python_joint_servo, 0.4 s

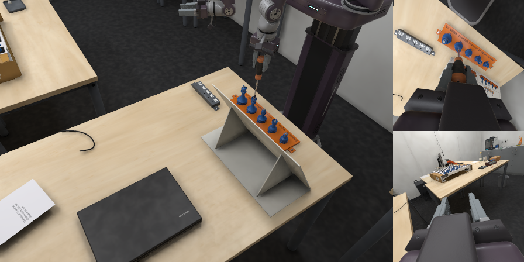R joints 36 56 60 79 1 -100 0, 417 -456 254, 79 -60 -9, -61 -80 0, 50. L joints -18 30 36 99 0 15 -139, 385 83 251, -1 0 -100, -38 92 1, 30. Torso joints 875. Base. Camera 1100 761 942, -36 -56 -75, -85 53 0
right.servo_j([0.633, 0.975, 1.047, 1.383, 0.017, -1.744, 0.006])
right.gripper.move(0.050)
left.servo_j([-0.313, 0.526, 0.625, 1.733, -0.006, 0.262, -2.430])
left.gripper.move(0.030)
torso.move(0.875)
base.move(0.000, 0.000, 0.000)

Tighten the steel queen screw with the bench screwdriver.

left.servo_j([-0.312, 0.506, 0.619, 1.743, 0.008, 0.278, -1.756])
left.gripper.move(0.028)
